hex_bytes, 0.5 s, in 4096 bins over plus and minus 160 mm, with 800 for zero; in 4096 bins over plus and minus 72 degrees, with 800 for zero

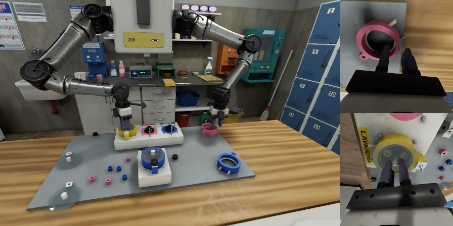R -216 391 694, 0 100 0, 51 0 -86, 14. L 282 436 807, 0 100 0, 100 0 3, 29. Base. Camera 504, 1 42 91, 100 -2 0

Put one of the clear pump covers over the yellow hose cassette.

8007FF7DF800800800B04800800800800800800B22800800800
